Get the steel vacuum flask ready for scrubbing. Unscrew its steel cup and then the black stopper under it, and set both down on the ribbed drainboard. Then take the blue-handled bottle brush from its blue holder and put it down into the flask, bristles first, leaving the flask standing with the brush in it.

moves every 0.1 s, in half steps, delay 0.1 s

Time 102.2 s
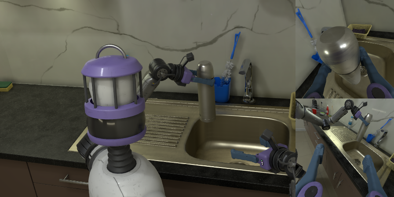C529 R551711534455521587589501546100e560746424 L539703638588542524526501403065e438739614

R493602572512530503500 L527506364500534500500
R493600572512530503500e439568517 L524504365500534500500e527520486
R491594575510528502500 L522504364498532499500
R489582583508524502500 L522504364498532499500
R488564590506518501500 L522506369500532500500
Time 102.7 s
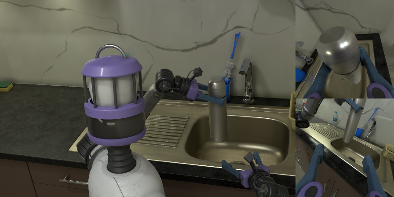C529 R549736555478510597598500522100e545763430 L545704601591541497496501400065e445743611

R487544593504512500500 L522512373500532500500
R485528592 L517526399500524500500
R485516592500504500500 L508544442500514500500e500536476
R488508581 L502550477e482536478
R501500494500500500500 L497500501500500500500
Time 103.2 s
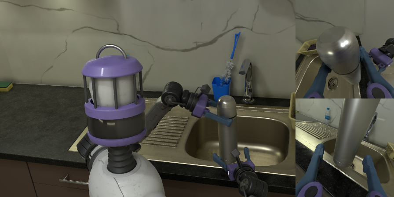C529 R545744579484508598599500516100e539763450 L549709581589542482479501402065e449747607

hold
hold
L499498506
hold
R501502503 L501500503
L499500502e492492507
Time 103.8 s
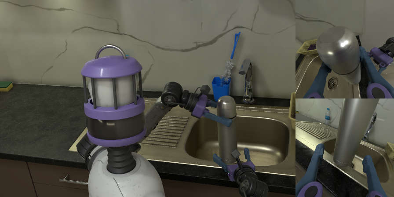C529 R546743574484507598599500516100e539764445 L548709580589541482479502402065e449747607

Le487484514
Le486482516
hold
hold
hold
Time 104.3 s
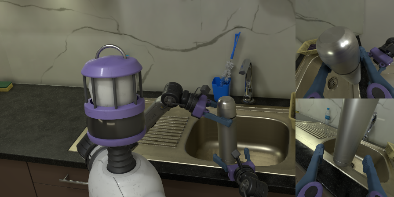C529 R546743574484508598599500516100e539764445 L548709580589541482479502402065e447745609

hold
hold
Le484480515
Le467454533
L498498499e460440538
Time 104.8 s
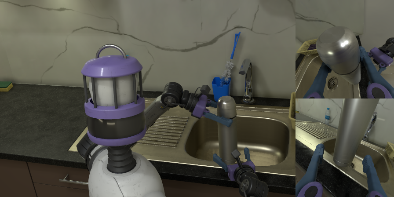C529 R546744574484508598599500516100e539764445 L549709581589541482480502402065e444740613

Le461438535
Le464436529
Le468438525
Le473442520
Le482458514
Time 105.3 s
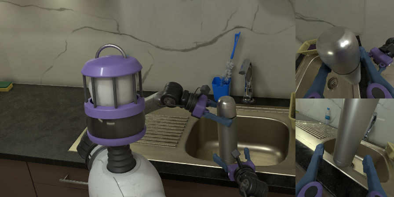C529 R546744574484508598599500516100e539764445 L549709581589541482480502402065e435723620

hold
hold
hold
hold
R495502520498500499500 L502516496500502500500
R492502540 L502532492
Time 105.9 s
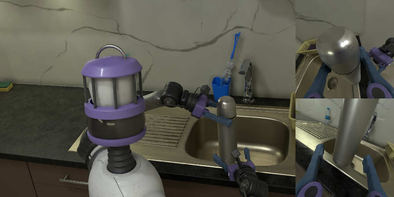C529 R546744575484508598599500516100e539764447 L548709580589541482479502402065e433722621

R493504548 L500534496497502501500
R494502541 L499526497
R496500522 L500514500
R498500508
hold
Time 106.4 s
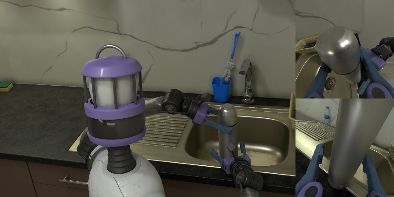C529 R544744584484509598599500516100e538761454 L549717580589541480478500402065e432724620

R500500500498500499460
R501500498498500499460
R501500498500500500460
R500500500500500500460
R500500500500500500460
